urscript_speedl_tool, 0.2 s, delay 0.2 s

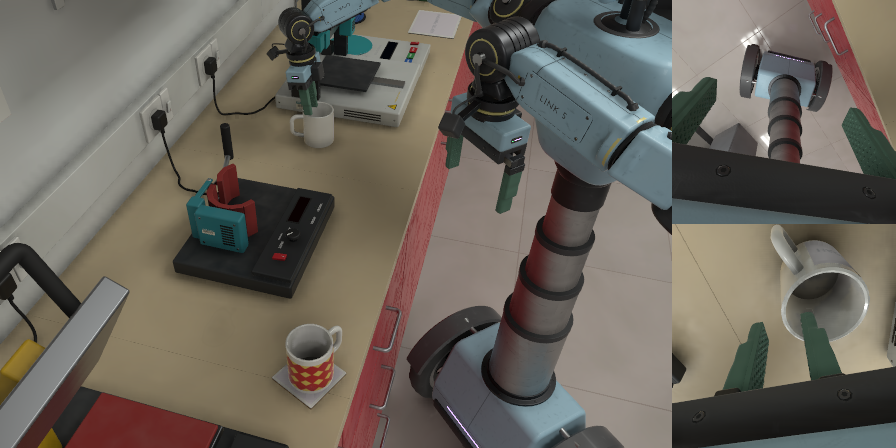R -64 818 1359, 13 99 -5, 31 0 95, 30. L 209 565 728, 0 100 0, -47 0 88, 110. Camera 1795, 0 67 75, 100 0 0

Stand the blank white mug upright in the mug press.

speedl(in_tool([0.006, -0.001, 0.096, 0.00, 0.00, 0.00]), a=5) # right
rq_move(186) # right
speedl(in_tool([0.000, 0.000, 0.000, 0.00, 0.00, 0.00]), a=5) # left
rq_move(0) # left
